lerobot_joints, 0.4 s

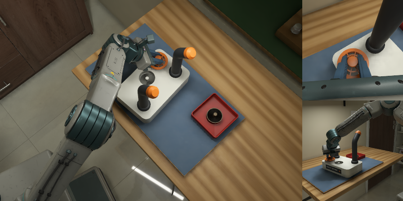R joints -13 49 37 87 -85 51 -80, 676 320 106, 66 -11 -75, -15 -99 1, 22. Torso joints 465. Camera 383 -154 1146, 17 30 -94, 87 -48 0
{"j1.pos": -12.9, "j2.pos": 48.6, "j3.pos": 36.6, "j4.pos": 86.6, "j5.pos": -85.1, "j6.pos": 51.4, "j7.pos": -79.9, "grip.pos": 20, "t1.pos": 464.5}

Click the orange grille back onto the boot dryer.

{"j1.pos": -10.7, "j2.pos": 40.8, "j3.pos": 36.6, "j4.pos": 99.7, "j5.pos": -86.6, "j6.pos": 49.1, "j7.pos": -72.4, "grip.pos": 0, "t1.pos": 464.5}
